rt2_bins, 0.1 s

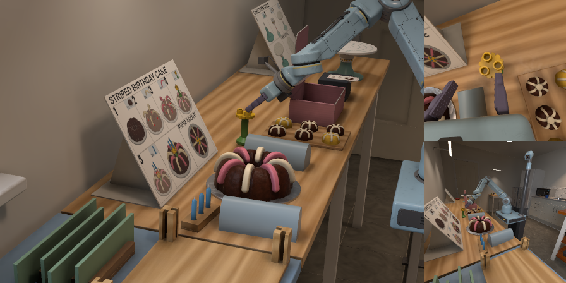R 616 -34 138, 70 -6 -71, -9 -100 -1, 72. Base. Camera 124 1935 753, 29 -89 -35, -95 -32 4

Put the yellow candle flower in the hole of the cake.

0 129 125 127 129 128 125 3 128 128 128
